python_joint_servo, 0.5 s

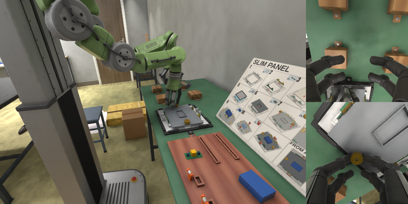R joints -37 12 24 52 151 108 -53, 437 98 34, -8 6 -100, -57 -82 -1, 22, tips 18 -19 148, 18 19 147, -18 15 147, -18 -15 147. L joints 10 -3 22 87 129 136 -53, 460 267 98, 0 0 -100, 99 13 0, 45, tips 19 30 130, 18 -30 130, -18 -30 130, -18 30 130. Torso joints 836. Base. Camera 303 -667 411, 3 91 -42, 99 -7 -8
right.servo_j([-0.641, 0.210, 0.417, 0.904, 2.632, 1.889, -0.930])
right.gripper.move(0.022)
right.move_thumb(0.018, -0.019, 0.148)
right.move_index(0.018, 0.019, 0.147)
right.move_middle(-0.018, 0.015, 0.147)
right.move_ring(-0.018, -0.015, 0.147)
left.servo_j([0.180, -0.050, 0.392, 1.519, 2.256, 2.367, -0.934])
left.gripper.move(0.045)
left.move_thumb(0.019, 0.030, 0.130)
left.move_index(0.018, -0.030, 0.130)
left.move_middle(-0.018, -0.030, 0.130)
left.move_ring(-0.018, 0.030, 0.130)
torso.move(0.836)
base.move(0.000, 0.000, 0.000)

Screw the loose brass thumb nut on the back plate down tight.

right.move_thumb(0.018, -0.019, 0.147)
right.move_index(0.018, 0.019, 0.146)
right.move_middle(-0.018, 0.007, 0.146)
right.move_ring(-0.018, -0.006, 0.146)
left.move_thumb(0.019, 0.031, 0.130)
